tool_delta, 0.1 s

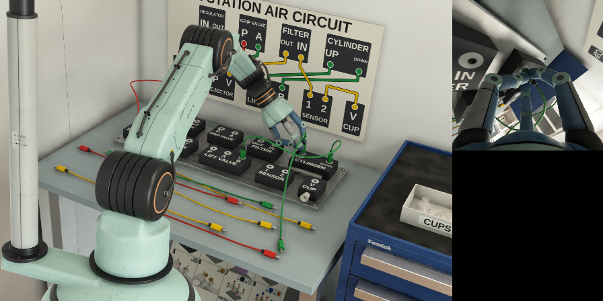R 255 868 1590, 63 73 -27, 69 -69 -22, 2, tips 0 -5 140, 11 2 143, -11 2 143. Base. Camera 934, 3 49 87, 100 -6 0

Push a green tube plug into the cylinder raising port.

R501493507500500500507t500510493i475491482m525491482 B500500500
